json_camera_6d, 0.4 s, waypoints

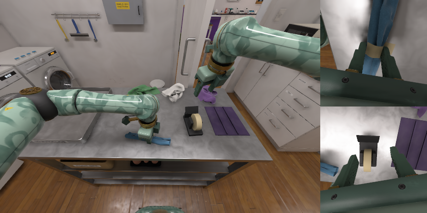R 182 -64 446, -1 50 86, 94 -30 18, 60. L -46 148 498, 0 72 70, 23 -68 70, 28. Base. Head 0 45. Camera 477, 0 -71 -71
{"right": {"position": [0.182, -0.064, 0.446], "rotation": [-0.350, -0.810, 0.471, 0.937, -0.299, 0.181], "gripper": 0.060}, "left": {"position": [-0.046, 0.148, 0.498], "rotation": [-0.974, -0.155, 0.163, 0.225, -0.678, 0.700], "gripper": 0.028}, "base": [0.000, 0.000, 0.000], "head": [0.000, 0.786]}

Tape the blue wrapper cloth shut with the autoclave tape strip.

{"right": {"position": [0.182, -0.064, 0.445], "rotation": [-0.350, -0.810, 0.471, 0.937, -0.299, 0.181], "gripper": 0.060}, "left": {"position": [-0.045, 0.138, 0.498], "rotation": [-0.975, -0.156, 0.161, 0.224, -0.679, 0.699], "gripper": 0.024}, "base": [0.000, 0.000, 0.000], "head": [-0.001, 0.786]}
